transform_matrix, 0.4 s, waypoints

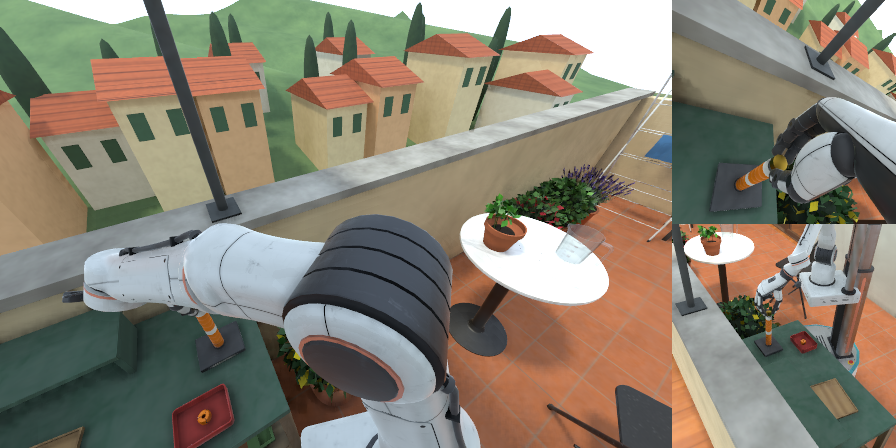R 468 423 1000, -1 1 -100, 99 -10 -1, 18, tips 22 47 176, 34 87 178, 9 86 178, -15 61 79, -31 59 72. Base. Camera 25 141 1565, 77 -16 -62, -20 -98 0
matrix: 0.103 0.995 -0.010 0.468 0.995 -0.103 0.007 0.423 0.006 -0.011 -1.000 1.000; gripper: 0.018; thumb: 0.022 0.047 0.176; index: 0.034 0.087 0.178; middle: 0.009 0.086 0.178; ring: -0.015 0.061 0.079; little: -0.031 0.059 0.072
base: 0.000 0.000 0.000

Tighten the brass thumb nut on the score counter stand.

matrix: 0.772 0.636 -0.011 0.468 0.636 -0.772 -0.010 0.424 -0.016 0.001 -1.000 1.000; gripper: 0.003; thumb: 0.024 0.062 0.172; index: 0.032 0.078 0.176; middle: 0.009 0.080 0.176; ring: -0.015 0.062 0.079
